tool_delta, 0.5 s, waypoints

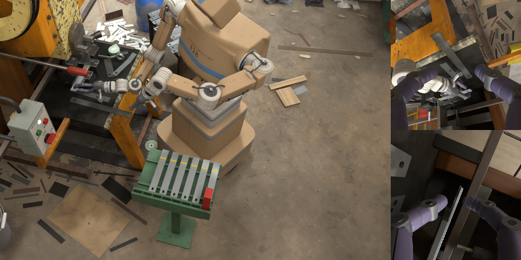R -541 1626 1342, -100 8 -3, -7 -95 -32, 21, tips 0 -19 146, 0 19 147. L -201 1480 1133, -41 88 23, -63 -10 -77, 46, tips 0 32 146, 0 -31 146. Base. Camera 1655, 4 83 56, 100 -5 0

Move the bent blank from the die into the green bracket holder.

R497501511500500500482t500510500i500491500 L500500500500500500501t500500500i500500500
